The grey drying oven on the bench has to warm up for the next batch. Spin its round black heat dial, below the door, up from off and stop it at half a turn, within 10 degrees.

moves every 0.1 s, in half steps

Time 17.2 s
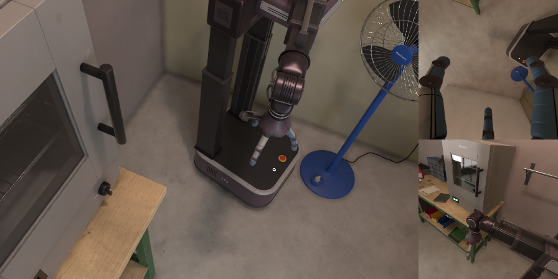C555 R561731408500600500560500580142t500418647i571541647m429541647e568669432

hold
R493500496495506496500t500506500i495497500m505497500
R481498492489514488500t500512500i490494500m510494500
R466494484478526476500t500511500i490494500m510494500
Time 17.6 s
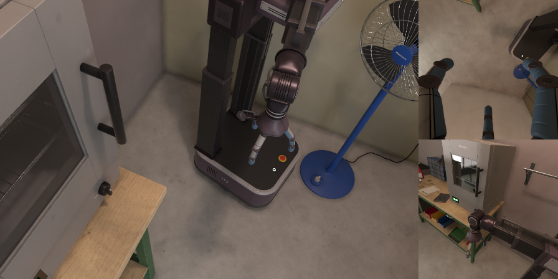C555 R559731407504600496564500577130t500427647i563536647m437536647e566669432

R454486477469536466500t500509499i491495499m509495499
R450476473461544459500t500506500i491495500m509495500
R450464473460546458500t500505500i490495500m510495500
R452454473457548458500t500506500i490494500m510494500
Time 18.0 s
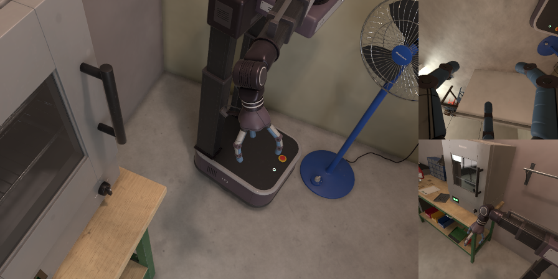C555 R552727402522594473580498560110t500435647i554531647m446531647e550669441

R458444472457548458500t500507500i490494500m510494500
R461436472457548458500t500508500i492495500m508495500
R461428472458548459500t500508500i496498500m504498500
R460422473458550459500t500508500i497498500m503498500
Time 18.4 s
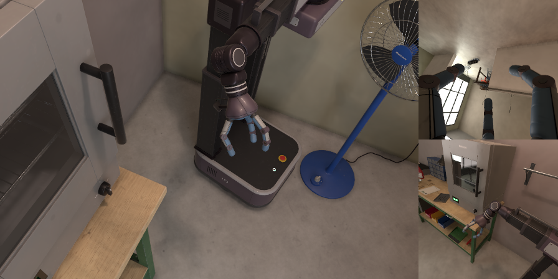C555 R544714395532572438594486531088t500445647i544525647m456525647e539669452

R458416472458550459500t500499500i499499500m501499500
R457412474460550458500t500505500i488493498m512493498
R455412472460550458500t500501500i499500500m501500500
R452412473460550458500t500504500
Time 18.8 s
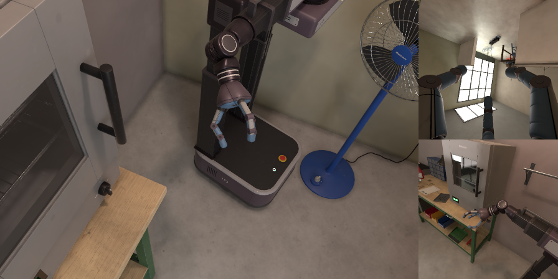C555 R536699390525549416594468510076t500449647i537521646m463521646e536669461

R450414473463550458500t500503500
R445418475464550456500
R443424475464552456500
R440430472467554456500
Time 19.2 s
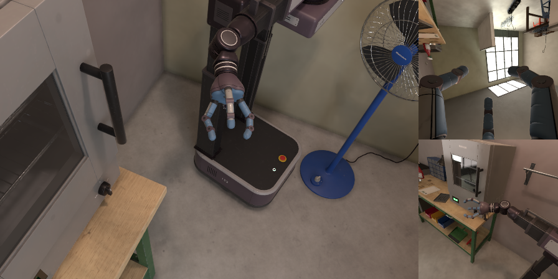C555 R524682384502521402579440489081t500451647i542524647m458524647e538669464

R438438471467554456500
R435446468468554457500
R434456467468554457500
R434464467470556456500
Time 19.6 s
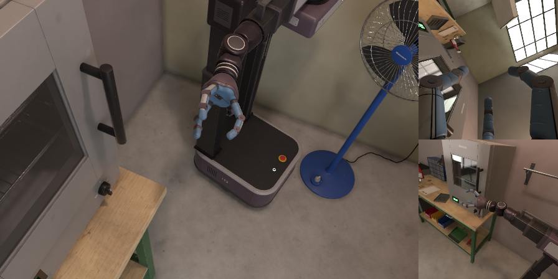C555 R511672378472505404554418480081t500451647i542524647m458524647e542669459

R435472465470556458500
R438480465470558461500
R439486464469558463500
R445490463467560464500
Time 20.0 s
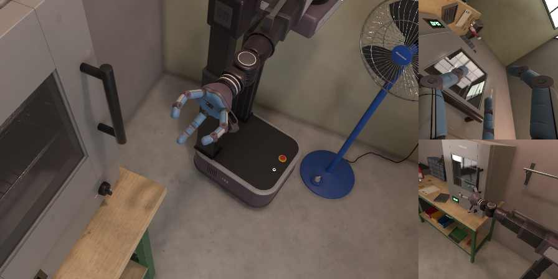C555 R499669372440499420524404483081t500451647i542524647m458524647e547669445

R447492463466560469500
R455494464465560473500
R459494465464562474500
R466496466462562480500
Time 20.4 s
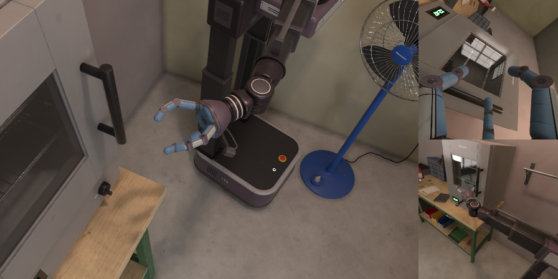C555 R491668367417497444504400498081t500451647i542524647m458524647e551669424

R472496465462562483500
R476496466461562488500
R480496465458564491500
R480498465457564495500
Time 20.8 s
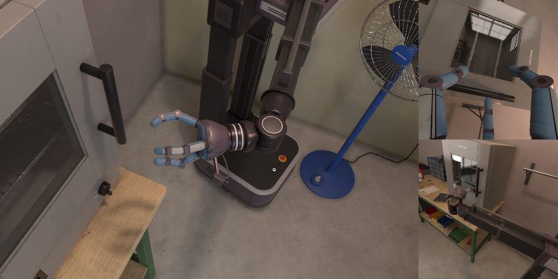C555 R485667360401496486500404526081t500451647i542524647m458524647e554669397

R481502463457564498500
R477504465460560500500
R476508466465556501500
R475508471469548502500
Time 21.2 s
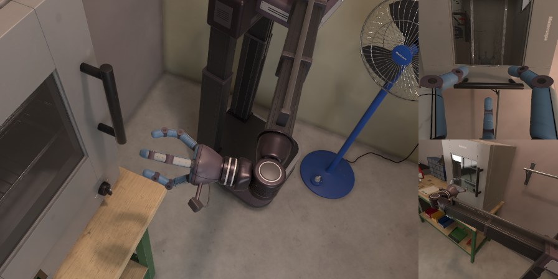C555 R481668355403498524513413547081t500451647i542524647m458524647e549669367

R477508475476540503500
R480506483485528503500
R488504490492516501500
R493502496
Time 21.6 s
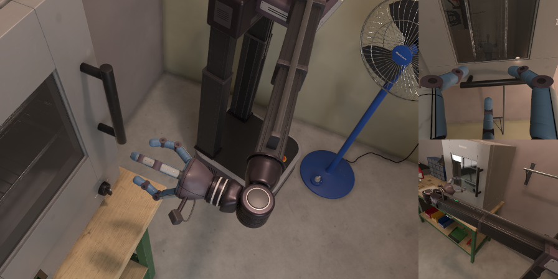C555 R478669352408500540523418552081t500451647i542524647m458524647e542669352

hold
hold
R500500500500500500500
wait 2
R500502500
R500508500e500508500
